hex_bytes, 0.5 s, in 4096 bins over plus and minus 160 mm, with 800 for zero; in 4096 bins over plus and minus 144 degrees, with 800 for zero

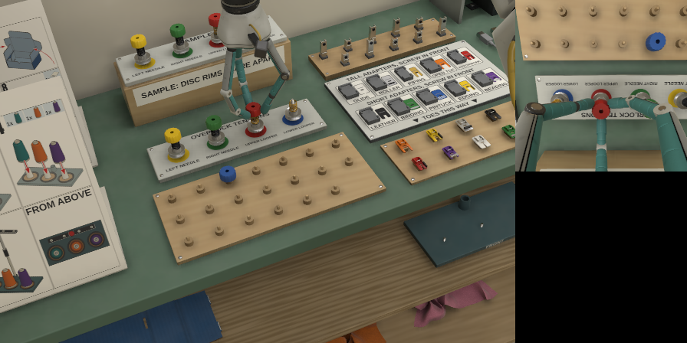R -68 676 849, 0 100 0, -99 0 16, 22, tips 0 -17 199, 15 9 199, -15 9 199. Base. Camera 732, -6 70 71, 100 9 0

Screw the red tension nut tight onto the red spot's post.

7FE7FD7FB8028015EAD728007748218A785782C75E864826800800800
